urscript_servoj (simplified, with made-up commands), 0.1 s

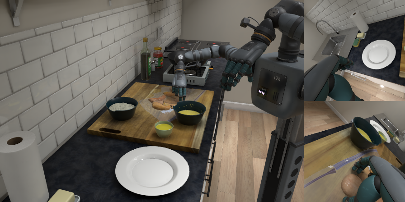R joints 90 115 -100 94 127 -76 -87, 235 -450 47, 0 1 -100, 53 85 1, 68, tips 15 5 124, 23 89 125, 6 89 125, -10 40 66, -22 39 60. L joints 137 35 -85 107 -79 97 -107, 377 70 348, 0 0 -100, -100 0 0, 96, tips 15 12 123, 21 -106 124, 4 -106 125, -13 -107 122, -28 -104 102. Torso joints 748. Camera 982 644 655, -41 -80 -43, -89 46 -1
right: servoj([1.5747, 2.0124, -1.7419, 1.6435, 2.2231, -1.3232, -1.5224])
right: rq_move(73)
right: set_thumb([0.015, 0.005, 0.124])
right: set_index([0.023, 0.089, 0.125])
right: set_middle([0.006, 0.089, 0.125])
right: set_ring([-0.010, 0.040, 0.066])
right: set_little([-0.022, 0.039, 0.060])
left: servoj([2.3857, 0.6074, -1.4906, 1.8661, -1.3851, 1.6981, -1.8632])
left: rq_move(0)
left: set_thumb([0.015, 0.012, 0.123])
left: set_index([0.021, -0.106, 0.124])
left: set_middle([0.004, -0.106, 0.125])
left: set_ring([-0.013, -0.107, 0.122])
left: set_little([-0.028, -0.104, 0.102])
set_torso([0.748])

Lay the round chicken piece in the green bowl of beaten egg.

right: servoj([1.5742, 2.0057, -1.7676, 1.6363, 2.2271, -1.3018, -1.5393])
right: rq_move(72)
right: set_thumb([0.015, 0.006, 0.124])
right: set_index([0.023, 0.088, 0.125])
right: set_little([-0.021, 0.039, 0.059])
